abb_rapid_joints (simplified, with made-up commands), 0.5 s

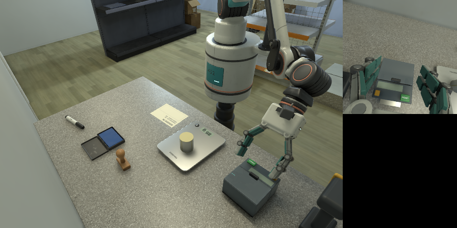R joints -55 53 137 -39 66 -116, 613 570 144, 71 0 -71, 0 -100 0, 91. Torso joints 257. Camera 1007 738 625, -47 -63 -62, -77 63 -7
MoveAbsJ [-54.7,52.9,136.9,-39.3,65.7,-116.1], v10, fine, tool0;
g_MoveTo 90.8;
Set_torso [257.3];

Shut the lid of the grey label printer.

MoveAbsJ [-55.0,50.5,135.2,-39.4,65.9,-115.9], v50, fine, tool0;
g_MoveTo 119.7;
